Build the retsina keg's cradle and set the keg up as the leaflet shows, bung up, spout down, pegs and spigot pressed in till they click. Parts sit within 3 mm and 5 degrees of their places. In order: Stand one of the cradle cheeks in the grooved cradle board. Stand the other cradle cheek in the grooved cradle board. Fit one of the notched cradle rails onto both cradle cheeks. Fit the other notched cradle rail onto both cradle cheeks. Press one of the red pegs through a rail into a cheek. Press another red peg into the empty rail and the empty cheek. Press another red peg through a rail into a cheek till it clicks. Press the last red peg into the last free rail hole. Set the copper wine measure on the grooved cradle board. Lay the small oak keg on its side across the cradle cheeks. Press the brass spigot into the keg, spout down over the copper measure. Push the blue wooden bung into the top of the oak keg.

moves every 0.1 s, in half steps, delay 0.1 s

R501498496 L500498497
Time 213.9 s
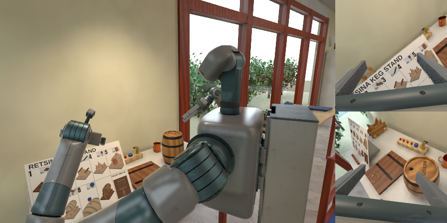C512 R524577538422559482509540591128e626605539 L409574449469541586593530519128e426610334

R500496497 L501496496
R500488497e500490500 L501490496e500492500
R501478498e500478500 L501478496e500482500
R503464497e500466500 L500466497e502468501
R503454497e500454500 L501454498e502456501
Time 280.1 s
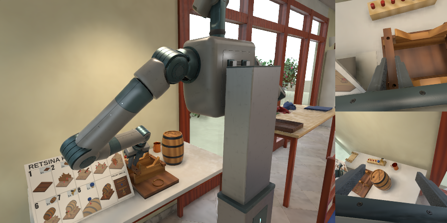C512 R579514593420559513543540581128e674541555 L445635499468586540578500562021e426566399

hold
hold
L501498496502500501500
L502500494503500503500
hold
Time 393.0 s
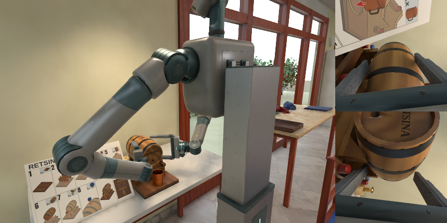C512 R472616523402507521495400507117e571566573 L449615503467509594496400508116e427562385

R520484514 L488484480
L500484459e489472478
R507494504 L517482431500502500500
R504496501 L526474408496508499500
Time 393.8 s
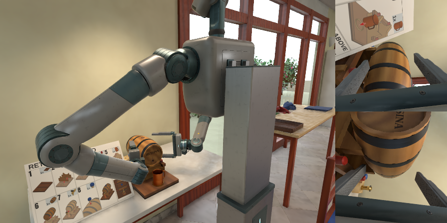C512 R475613525402505519496400506126e573564576 L450609488473510596495401509114e423548373

R570490490e573518503 L469408547478544492485
R594486492491508498500e590522501 L469406563478542492500
R594484502483516496486e581518499 L472406572479542494484
R555488534468532492500e552514496 L473410584479540494500
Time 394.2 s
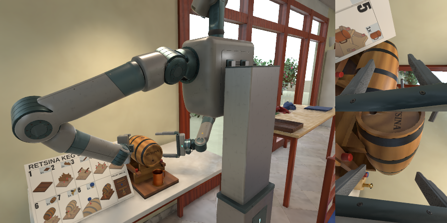C512 R483612524402506520495400507126e582566576 L446595492497523597494403523084e415527369

R509492567456542487475e524506496 L470420590478538495483
R477498582455544486500e498500499 L477436585481532495500
R464502579459540487500 L482452576484528494500
R466504570465536489500 L492464566487522494500
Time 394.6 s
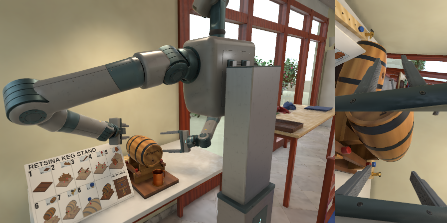C512 R488611529407515533493403524099e588567576 L442584504515533593497406534051e411518372

R463502568466534491488 L495470566487522497481e463480573
R452504580459540490500 L497480580483526496500e457486599
R438508594452548486489 L494494599477532494480
R428514604443554484500 L495520610471536492500
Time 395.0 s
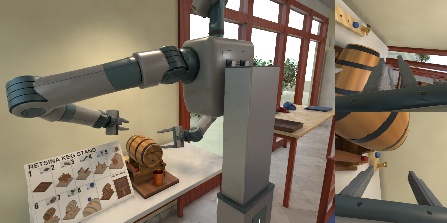C512 R481612543417530548495412547087e585567576 L439578516529540587499409542032e406516382

R423518603440558482490 L497546611468538489488
R424520593439558483500 L503576598465540486500
R426522584439558483490 L508600579461542484500
R429524574439558483500 L511618553460544483500
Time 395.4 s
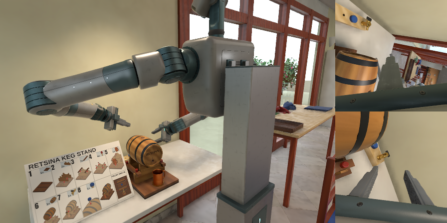C512 R471614557434550556504428569066e575565576 L438582531546549574504416554000e400521405

R430526564437558482492 L514632530457546483500
R430528554436556484500 L517640504458546481500
R430530544436556484500 L521636484458544481500
R434532534437556485500 L526614465466538485500
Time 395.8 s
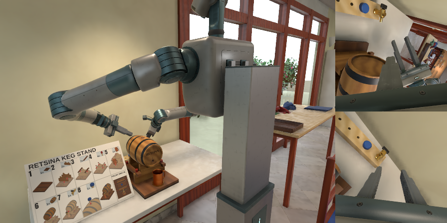C512 R459619569457573553523452585048e561562573 L439601540566557549511429569000e403532431

R435534522437556485500 L529582459475530490500
R440536510437556485500 L524548465484518494500
R445538501440554485500
R455538494446546487500 L506506489
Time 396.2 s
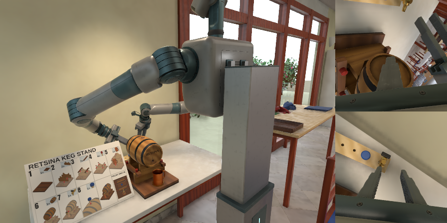C512 R447625576481593531550482585048e545559566 L443620535579557522521441578000e409540447

R468534492456538490500
R485524493471526494500
hold
R501502498
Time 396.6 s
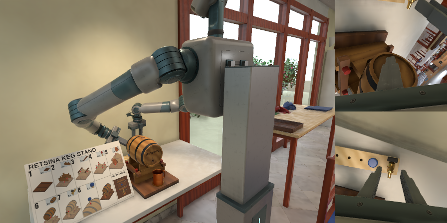C512 R440631575492599509567499574048e530554558 L443621534579557520522442579000e409540447

hold
hold
hold
hold
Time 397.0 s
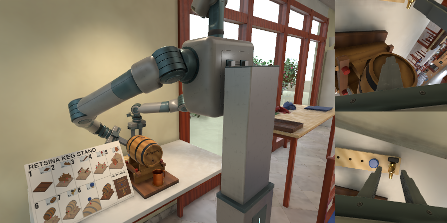C512 R440632575492599507569501572048e529553557 L444621534579558520522442579000e409540447

hold
R506498499 L504498501
R510498500 L509498502
hold
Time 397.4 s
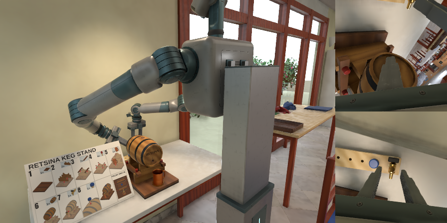C512 R440632575492599507569500572048e529553557 L443621534579558520522442579000e409540447

hold
hold
R504496501 L503498500
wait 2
R502520501
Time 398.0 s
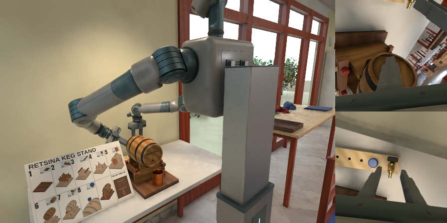C512 R441632575492599507569500572048e530554558 L444621534579558520522442579000e410540448

R500546503501500498500
R500566503
R497568503
R500554503
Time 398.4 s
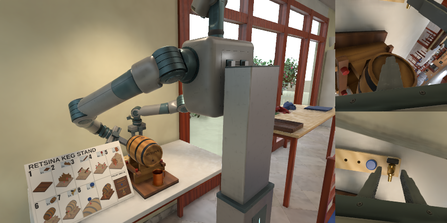C512 R440638576493600507569500572048e528554555 L444621534579558520522442579000e410540448

R502536501502500501460
R504518501502500501460
R504508501500500503467
hold
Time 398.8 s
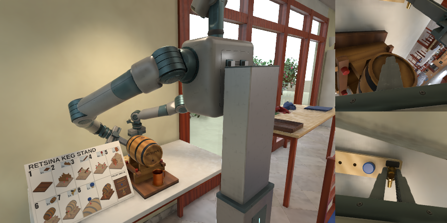C512 R440644576493599507569499572020e525554551 L444621534579558520522442579000e410540448

hold
hold
R506500499
R506476499
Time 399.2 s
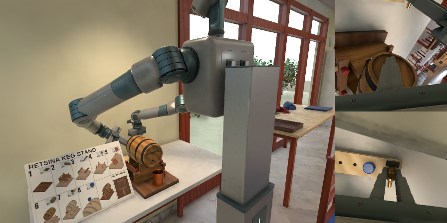C512 R440644576493599507569500572020e525554551 L444621534579558520522442579000e410541448

R507450498
R515436491506502505500
R530438483510502510500
R546450473514504514500
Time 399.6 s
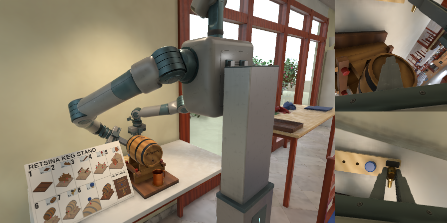C512 R440638576491599509569500572020e528555554 L444621534579557520522442579000e410541448

R564462462518504520500
R582470451518506522500
R599480439518506522500
R611486431518506522500
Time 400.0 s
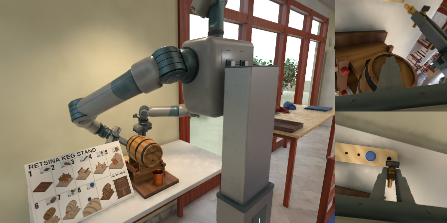C512 R450632570481596519571500570020e545563562 L444621534579558520522442579000e410540448

R619492424519506521500
R622496421519506521500
R624498418518506520500e622560481
R623500417516506518500
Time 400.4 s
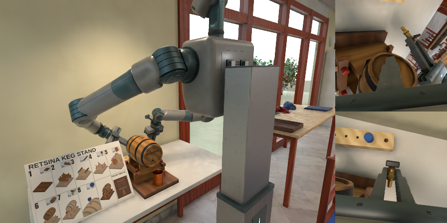C512 R467631559471591529573501568020e566574563 L444621534579557520522442579000e410541448

R621504416516506518500
R618506413519506518500
R613506409519506518500
R608506403520506519500
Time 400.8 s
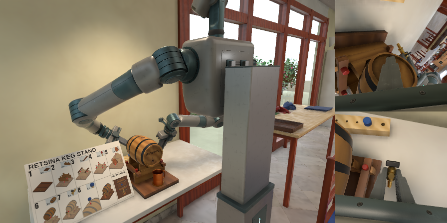C512 R485632546463585538575503566020e584582559 L444621534579557520522442579000e410541448

R602506398522506521500
R593506393523504522500
R580504387528504523500
R565502383529504524500
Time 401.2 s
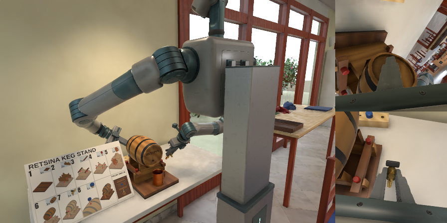C512 R499633532457576548576503564020e597589549 L444621534579558520522442579000e410541448

R545498379535504526500
R523492377538504529500e520550362
R501484376545502534500e522548334
R482476374549502535500e507542327
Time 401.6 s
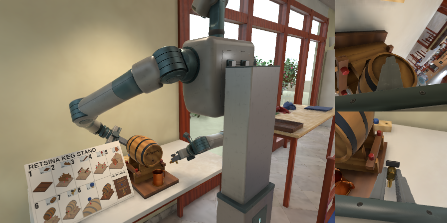C512 R507633512448558563578502563020e602597532 L444621534579558520522442579000e410541448

R459468373554500539500e487530326
R439462375557500541500e452520341
R423456383558500545500
R411450394558498545500e404500367
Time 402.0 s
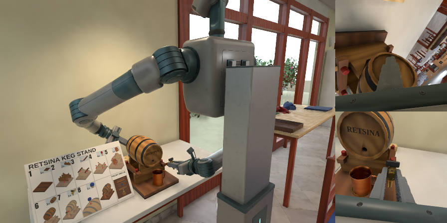C512 R501629492440526576578500562020e601603505 L444621534579558520522442579000e410541448

R419456426548498539500e413494401
R434468464534498528500e433492440
R459482493519498515500
hold
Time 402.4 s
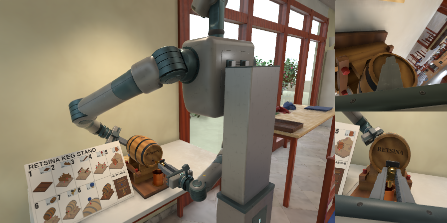C512 R488623481438494578578499562020e587602488 L444621534579557520522442579000e410541448

hold
hold
hold
hold
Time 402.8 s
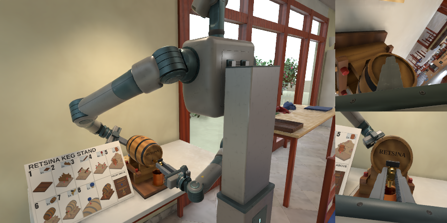C512 R486623482437491578578499563020e585602487 L444621534579558520522442579000e410541448

hold
hold
R500500500500500503500 L505498497
R500504500 L507498495
R498504499 L508498494
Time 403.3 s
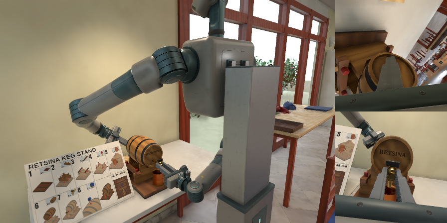C512 R486623482437491578578499563020e585602487 L444621534579558520522442579000e410541448

R500502500
R497500503
R496498507
R494498511
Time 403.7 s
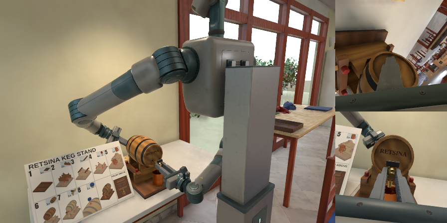C512 R485623482438491578578500563020e584602487 L445621533579558520522442579000e410541447

R494498511
R494498511
R494498511
R493496512502498501500
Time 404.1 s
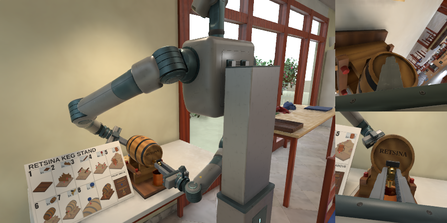C512 R484624484438491578578500563020e583602488 L445621533579558520522442579000e410541447

R491496514
R491496514
R493496512
R491496511
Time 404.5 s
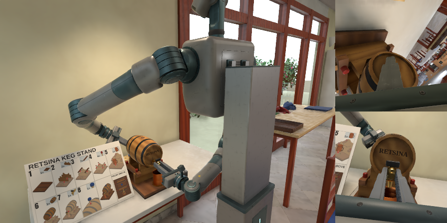C512 R483624486437491577578500563020e583602489 L445621533579558520522442579000e410541447

R491496511
hold
hold
hold
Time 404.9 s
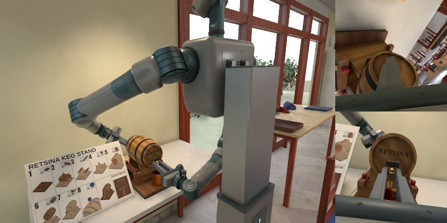C512 R481624487437491577578500563020e582602490 L445621533579558520522442579000e409541447

R500496503 L504498498
R499496504 L505498497
R496496507 L508498494
R493496512 L512498489
R490496515 L514498486
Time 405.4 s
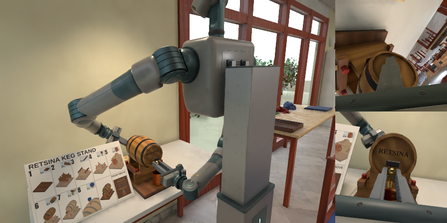C512 R481624487437491577578500563020e582602490 L445621533579558521522442578000e409541447

R488496518 L517498483
R486496520 L519498480
R484494520 L521498478
hold
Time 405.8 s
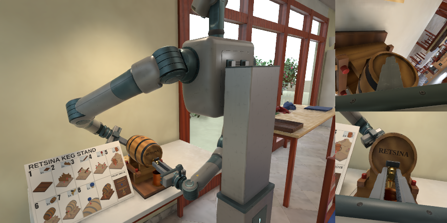C512 R481624488437490577577500563020e582602490 L445620533578559523521441578000e409540445

hold
R491492514 L518502484
R496492507 L513502490
R500492503 L507502498
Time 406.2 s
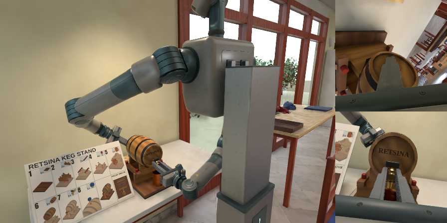C512 R481624488437491577577500563020e582602491 L445620533577559524521441578000e408540443

R503494500 L502500504
L501498506
hold
hold
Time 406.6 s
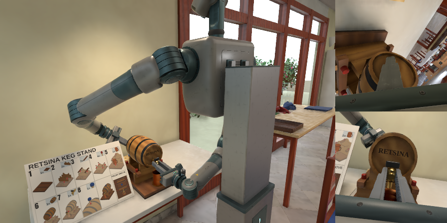C512 R481624488437491577577500563020e582602491 L445621533579558521522442579000e409541446

L502498501
hold
hold
R503498500502500501524 L476482498503502503500
L450472501508506509510
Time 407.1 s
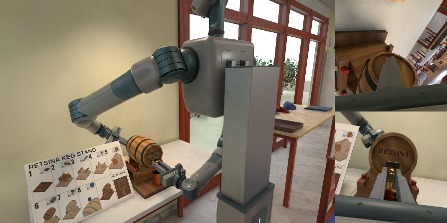C512 R481624488437491577577500563020e582602491 L444621534579558520522442579000e410541448

L437478513519514524500
R505502497 L442498530531524538520
R523502475 L455520546539530550500
R544494453502498501500 L466532557545532555509
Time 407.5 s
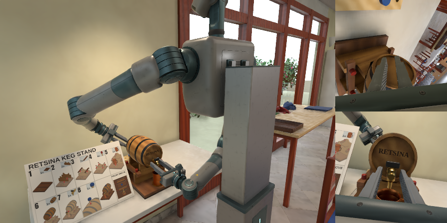C512 R481624488437491577577500563044e582602490 L437618534576561521528439574020e408537448

R552458452506484499500e546506522 L476540561546534558500e501486521
R550418471511470499500e565508582 L481540562546534558510
R542396496518454497500e577504643 L483540559544534560500
R543406514521446497500e578492670 L485540560544534560510
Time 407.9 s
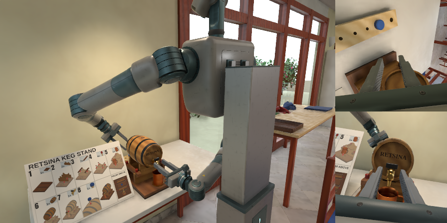C512 R487619482432489573573498568044e588603492 L431624544558577526561438548039e408535452

R551462523518450491500 L488538555543536558500
R560524531511464486500 L491534549543538558507
R572562551498488477500 L494532542543540558500
R578568572487510471500e577486545 L495528535541540560500
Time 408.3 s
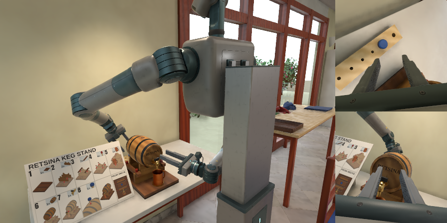C512 R494611485416488552553489584044e600601515 L429631553539585535586453521056e409535453

R577540579483518473500e572484536 L497528529540542559500
R567512573485516477500e562484535 L501526524540540556500
R546496551490510487500e542486527 L503524521535538549500
L506522515530530540500
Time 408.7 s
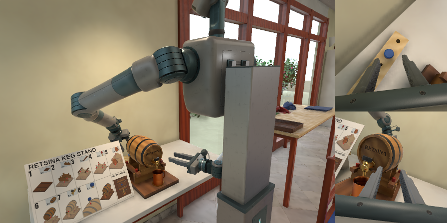C512 R505619495417503556556487582044e612599522 L428636558521586547598481493056e409535453

L505512509520520526500
hold
hold
L503498500502502501500
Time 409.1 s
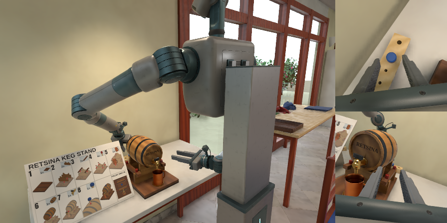C512 R508618499419507558557487581044e615598524 L428639560513582556598500478056e409537452

hold
hold
hold
hold
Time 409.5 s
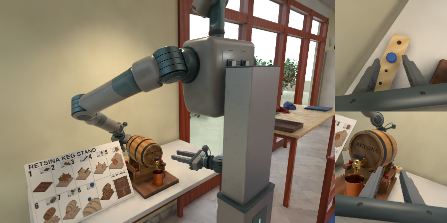C512 R508618499419507558557487581044e615598524 L428639560513582556597500477056e409537452

hold
hold
R501500498
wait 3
L505514507
L506530515
L509544523
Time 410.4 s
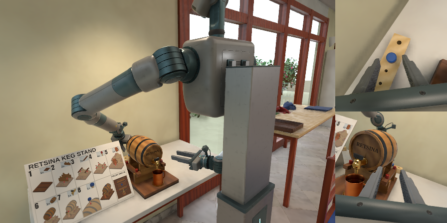C512 R508618499419507558557487581044e615598524 L428639561513582556597500477056e409537452

L508546528
L508538525
L506526518
L504512511
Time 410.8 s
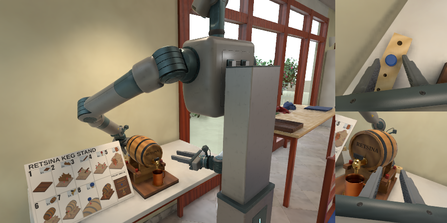C512 R508618499419507558557487581044e615598524 L429646564513582556597500477056e413542457

L502504504
hold
L503498500500500500460
L503498500500500500460
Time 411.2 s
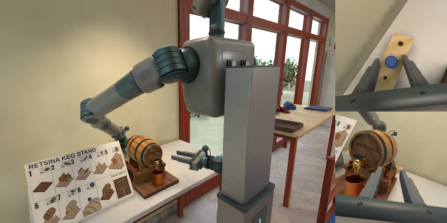C512 R508618499419507558557487581044e615598524 L429648566513582556597500477056e415543459

L504498498500500500460
L503498500500500500469
hold
hold
